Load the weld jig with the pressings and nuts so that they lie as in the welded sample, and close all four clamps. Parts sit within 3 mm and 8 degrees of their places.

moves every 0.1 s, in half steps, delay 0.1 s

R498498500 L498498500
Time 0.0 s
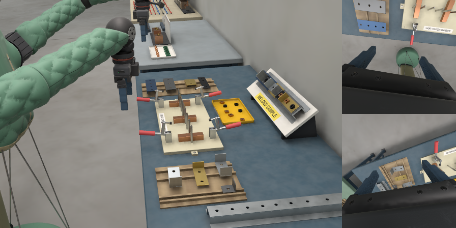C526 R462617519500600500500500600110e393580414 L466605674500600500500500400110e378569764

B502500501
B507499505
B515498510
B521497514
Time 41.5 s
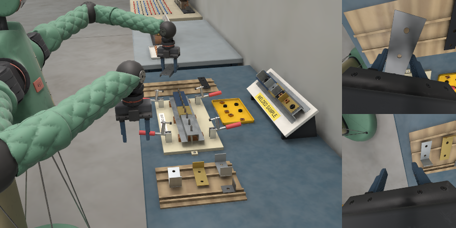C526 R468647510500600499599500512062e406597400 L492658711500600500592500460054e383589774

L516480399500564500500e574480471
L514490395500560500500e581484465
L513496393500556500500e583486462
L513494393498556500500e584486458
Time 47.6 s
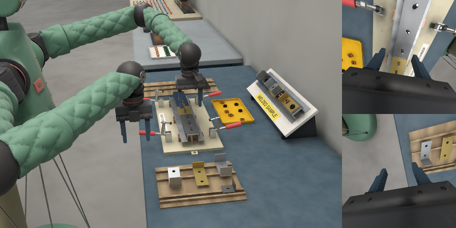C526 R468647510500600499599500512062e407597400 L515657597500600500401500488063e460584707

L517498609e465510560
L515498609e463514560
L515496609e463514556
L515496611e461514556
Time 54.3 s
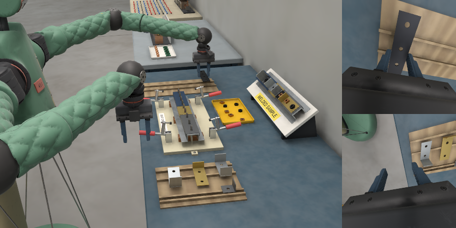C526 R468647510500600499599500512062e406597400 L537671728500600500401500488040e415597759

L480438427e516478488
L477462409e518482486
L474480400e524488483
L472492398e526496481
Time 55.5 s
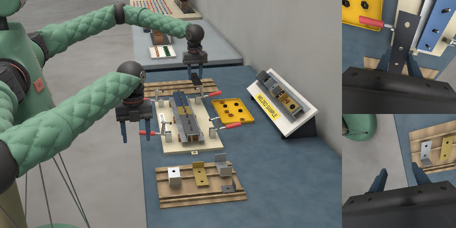C526 R468647510500600499599500512062e406597400 L522657668500600500401500488040e426588750

L472496398e547496457
L474498400e550494452
L472496398e553496448
L472498400e551500448
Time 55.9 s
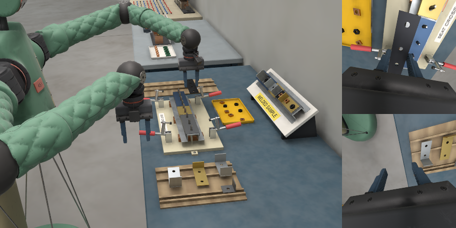C526 R468647510500600499599500512062e406597400 L516657643500600500401500488040e438586739

L473498402e551500444
L473498402e551500440
L473502404e552502438
L475510419e545508445
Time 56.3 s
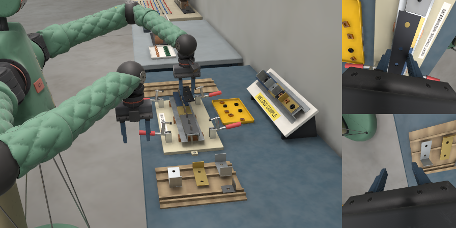C526 R468647510500600499599500512062e406597400 L511657621500600500401500488040e447584727

L486522452e531516463
L494528485
L498520504
L497504506
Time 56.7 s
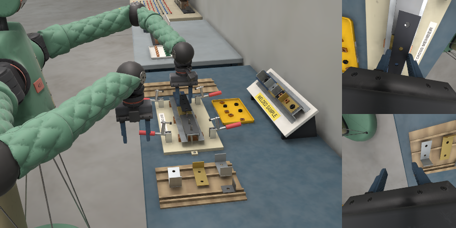C526 R468647510500600499599500512062e407597400 L508662612499600500401499488040e451587724

hold
hold
L500502502500500498500
L502510504502500496500
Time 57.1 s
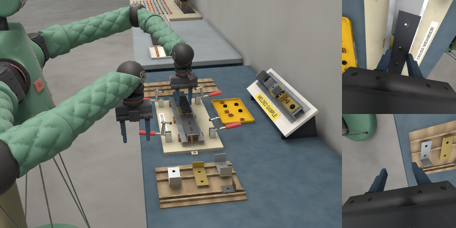C526 R468647510500600499599500512062e406597400 L508663612500600500401500488040e451587723

L500516504
L498516502
L498518502
L498520502498500500512
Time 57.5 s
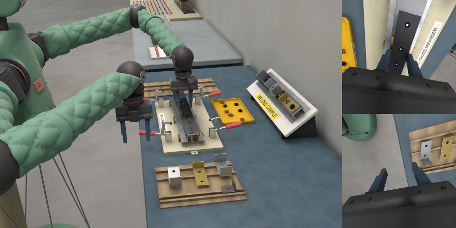C526 R468647510500600499599500512062e406597400 L509667613501600501401501488040e451589723

L498512502
L498502502
hold
L498498502
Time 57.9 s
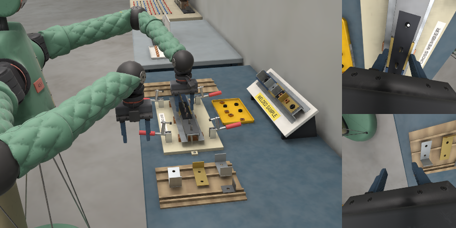C526 R468647510500600499599500512062e406597400 L509669613501600500401501488052e451590723

hold
hold
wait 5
R512500497500500500497 L498480504
R529504493500502500493 L499462510e501482494
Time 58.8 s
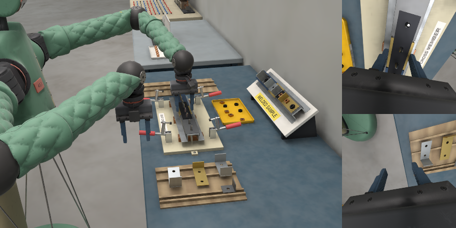C526 R469647509500600499599500512062e407597400 L509668613501600500401501488052e451590724

R552510490 L503456539
R570514484500500500493e533494514 L508464571
R585516482e540494519 L515472598
R591516481500500498494e540496519 L515480611
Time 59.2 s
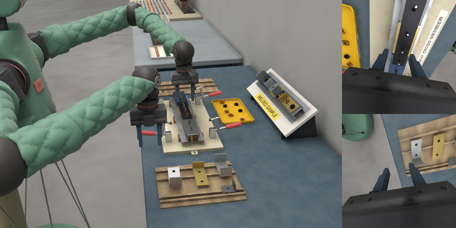C526 R484651506500600500599500512049e412596402 L511661626501600500401501488052e444586733

R591518481e546498524 L515484611
R589518478500502500494e548498524 L515484609
R591520477e553498528 L516482607
R591520477498500498494e551498528 L515482609
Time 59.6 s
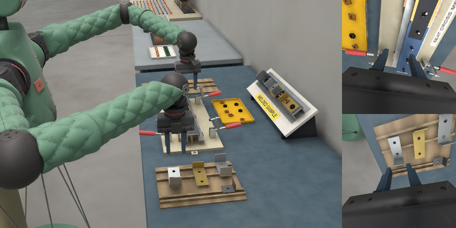C526 R502655501499600500599501510037e418596405 L515658647501600500401501488052e435586742

R591520477 L515482611
R593518479500500498494 L515484613e462508532
R595518479 L517482613e464500528
R591518479500502498494 L515484611e469506525
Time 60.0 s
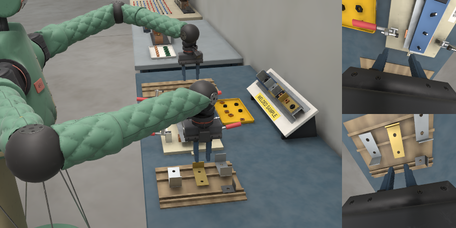C526 R522660496500600500599500511025e427596411 L519655671501600500401501488052e423587752

R587520480 L515484613e471512523
R579518483 L515482613e474508519
R558514487 L515482613500500500500e480506514
R537510490 L515482611e482508512
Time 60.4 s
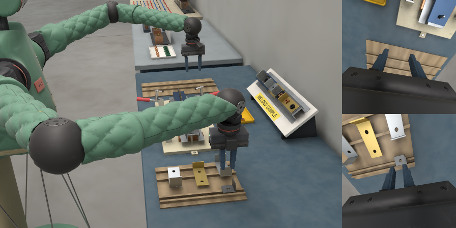C526 R542665492500600500600500510019e438596418 L523652698501600500401501488052e412588760

R517504496 L515482609e487506509
L515482611e493506505
L514482604e498502502
L513484598
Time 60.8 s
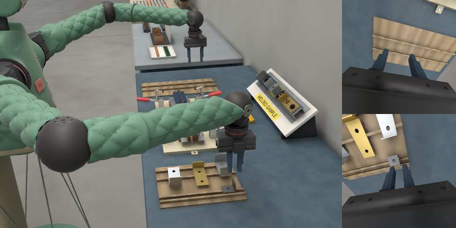C526 R544666491500600500600500510019e439596419 L526649718501600499401500488052e407589763

L511488576
L508492551
L503494525
hold
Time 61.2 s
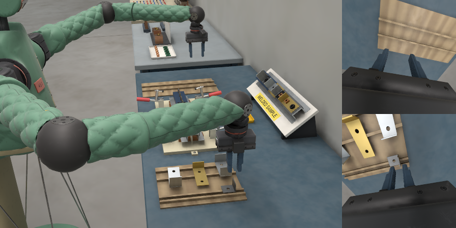C526 R544666491500600500600500510019e439596419 L529647733501600499401501488052e405589765

hold
hold
hold
L498498498
hold
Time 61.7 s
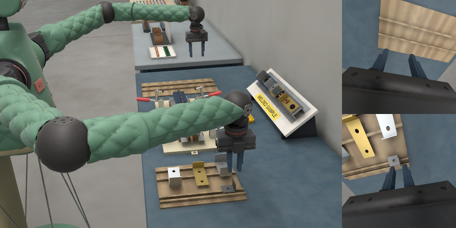C526 R544666491500600500600500510019e439596419 L529647733501600500401501488052e405589765

hold
hold
R498512500
R498528498498500500500
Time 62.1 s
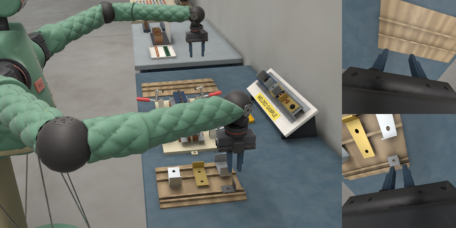C526 R544666491500600500600500510019e439596419 L529647733501600500401501488052e405589765

R500542498
R500548500
R498540500500502500500
R498522498
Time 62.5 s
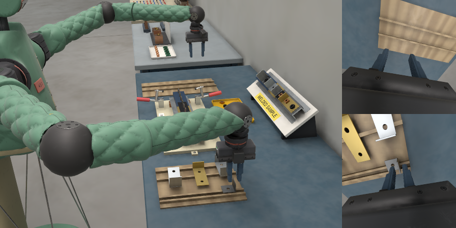C526 R544676491500600499600500510019e440599420 L529647733501600500401501488052e405589765

R496510500
hold
R498496500
R500496500500500500481
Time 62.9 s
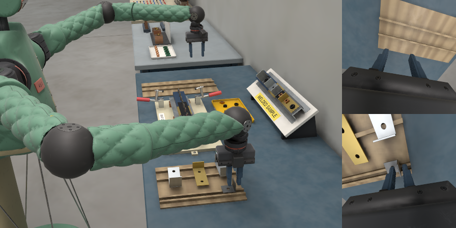C526 R544678491500600499600500509019e441601420 L529647733501600500401501488052e405589765

hold
hold
hold
hold
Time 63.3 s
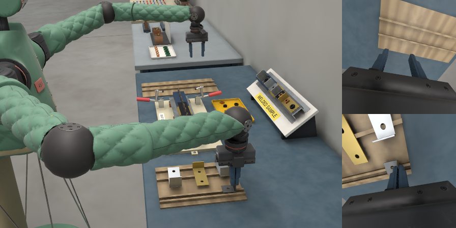C526 R544678491500600499600500509002e441600420 L529647733501600500401501488052e405589765

hold
R496480500
R496458500
R495432505e509476509
R494416517
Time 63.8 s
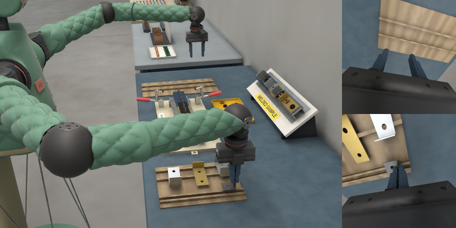C526 R544673491500600499600500509002e440598419 L529647733501600500401501488052e405589765

R488422547500498500500
R481440576 L498498500
R477466594
R476482602e553488549
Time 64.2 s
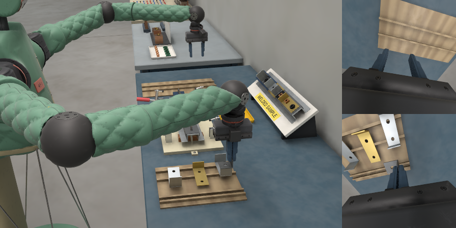C526 R541658503500600499600500510002e444593423 L529647733501600500401501488052e405589764

R474492604e552488551
R474494604e552490553
R474494604
R473492606
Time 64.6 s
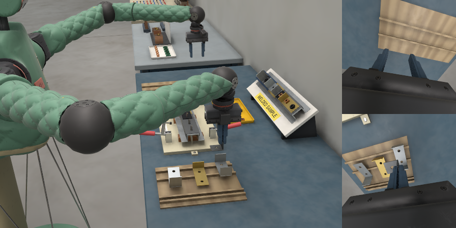C526 R536657526500600499600500510002e453590432 L529647733501600500401501488052e405589765

R473494606
R474496604e555494567
R474496602500498500500e554492571
R474494602e554494575
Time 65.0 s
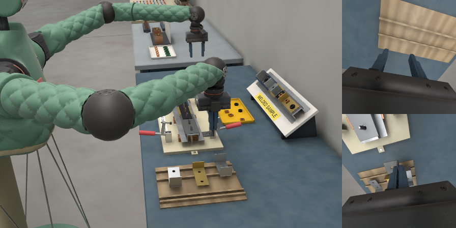C526 R531657549500600499600500510002e463588445 L529647733501600500401501488052e405589765

R474494602e550498572
R474494602e549502576
R474494602e549500582
R474496600e546498586
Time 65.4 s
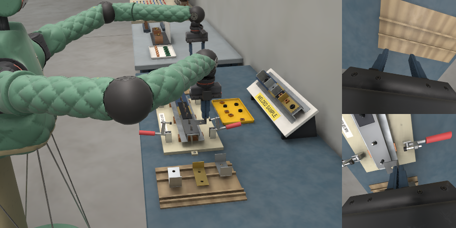C526 R526656572500600499599500511002e473586460 L529647733501600500401501488052e405589765

R474494602
R474494604
R474494604
R474496604e537502599
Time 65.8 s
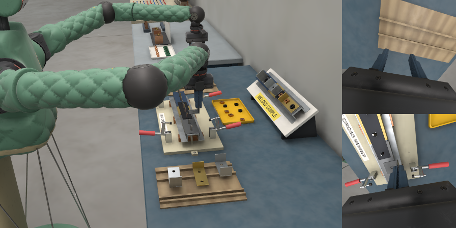C526 R521656594500600499599500511002e481585478 L529647733501600500401501488052e405589765

R474496602e533502599
R474494604e529504598
R474494602502498500500e526508604
R472494603e522508603
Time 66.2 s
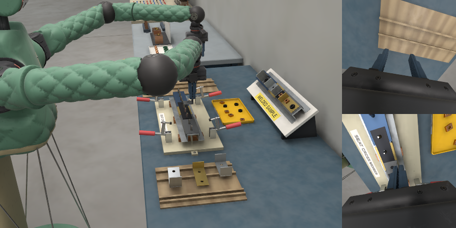C526 R516655614500600499599500510002e486584492 L529647733501600500401501488052e405589765

R475498596
R477502590
R482508564
R487510539
